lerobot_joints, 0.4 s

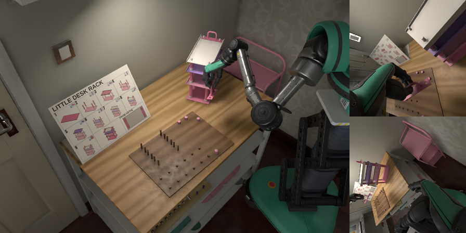R joints 8 55 -32 118 -81 56 -120, 306 -51 255, -49 86 -13, 64 26 -72, 96, tips 15 -12 123, 21 106 124, 4 106 125, -13 107 122, -28 104 102. L joints -42 34 51 131 20 -102 46, 174 561 247, -30 0 -95, -35 -93 11, 2, tips 15 -38 124, 23 -55 125, 6 -54 125, -10 -41 57, -22 -41 51. Torso joints 381. Base. Camera -848 728 1152, 68 0 -74, 0 -100 -1
{"right_j1.pos": 8.3, "right_j2.pos": 54.6, "right_j3.pos": -31.9, "right_j4.pos": 118.3, "right_j5.pos": -80.9, "right_j6.pos": 56.4, "right_j7.pos": -119.5, "right_grip.pos": 100, "right_thumb_x.pos": 15.0, "right_thumb_y.pos": -12.1, "right_thumb_z.pos": 123.1, "right_index_x.pos": 21.1, "right_index_y.pos": 105.7, "right_index_z.pos": 124.2, "right_middle_x.pos": 4.0, "right_middle_y.pos": 106.3, "right_middle_z.pos": 125.3, "right_ring_x.pos": -12.5, "right_ring_y.pos": 106.7, "right_ring_z.pos": 121.6, "right_little_x.pos": -28.1, "right_little_y.pos": 104.4, "right_little_z.pos": 102.2, "left_j1.pos": -42.0, "left_j2.pos": 33.6, "left_j3.pos": 50.7, "left_j4.pos": 130.7, "left_j5.pos": 20.4, "left_j6.pos": -102.1, "left_j7.pos": 46.2, "left_grip.pos": 2, "left_thumb_x.pos": 15.1, "left_thumb_y.pos": -37.5, "left_thumb_z.pos": 124.3, "left_index_x.pos": 23.4, "left_index_y.pos": -54.7, "left_index_z.pos": 125.4, "left_middle_x.pos": 6.2, "left_middle_y.pos": -54.3, "left_middle_z.pos": 125.2, "left_ring_x.pos": -9.7, "left_ring_y.pos": -41.5, "left_ring_z.pos": 56.6, "left_little_x.pos": -21.8, "left_little_y.pos": -41.1, "left_little_z.pos": 51.2, "t1.pos": 380.8, "forward.pos": 0.0, "left.pos": 0.0, "turn_left.pos": 0.0}

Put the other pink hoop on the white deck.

{"right_j1.pos": 8.4, "right_j2.pos": 54.6, "right_j3.pos": -31.9, "right_j4.pos": 118.3, "right_j5.pos": -80.9, "right_j6.pos": 56.4, "right_j7.pos": -119.4, "right_grip.pos": 100, "right_thumb_x.pos": 14.9, "right_thumb_y.pos": -12.0, "right_thumb_z.pos": 123.1, "right_index_x.pos": 21.1, "right_index_y.pos": 105.6, "right_index_z.pos": 124.3, "right_middle_x.pos": 3.9, "right_middle_y.pos": 106.3, "right_middle_z.pos": 125.3, "right_ring_x.pos": -12.6, "right_ring_y.pos": 106.7, "right_ring_z.pos": 121.6, "right_little_x.pos": -28.2, "right_little_y.pos": 104.3, "right_little_z.pos": 102.2, "left_j1.pos": -34.1, "left_j2.pos": 44.2, "left_j3.pos": 57.4, "left_j4.pos": 127.4, "left_j5.pos": 35.6, "left_j6.pos": -105.1, "left_j7.pos": 31.3, "left_grip.pos": 0, "left_thumb_x.pos": 16.2, "left_thumb_y.pos": -51.3, "left_thumb_z.pos": 119.3, "left_index_x.pos": 22.0, "left_index_y.pos": -47.5, "left_index_z.pos": 122.6, "left_middle_x.pos": 5.6, "left_middle_y.pos": -47.2, "left_middle_z.pos": 121.7, "left_ring_x.pos": -10.3, "left_ring_y.pos": -42.0, "left_ring_z.pos": 56.2, "left_little_x.pos": -21.5, "left_little_y.pos": -41.1, "left_little_z.pos": 51.1, "t1.pos": 380.5, "forward.pos": 0.0, "left.pos": 0.1, "turn_left.pos": 0.0}
